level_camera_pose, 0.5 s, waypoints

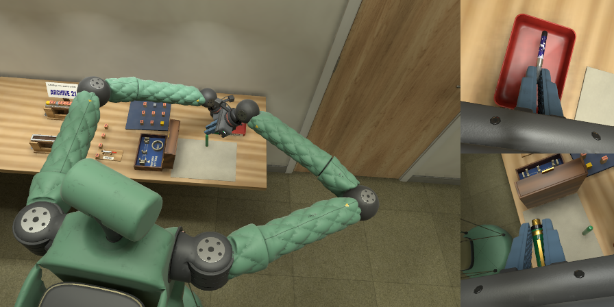R -15 1179 879, -67 73 12, 17 0 99, 15. L 84 1431 1116, 53 85 1, 1 0 -100, 5. Camera 1482, 5 84 55, 100 -6 0
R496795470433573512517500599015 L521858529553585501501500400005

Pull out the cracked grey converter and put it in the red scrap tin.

R496795470433573512517500599000 L520866529553585501501500400022
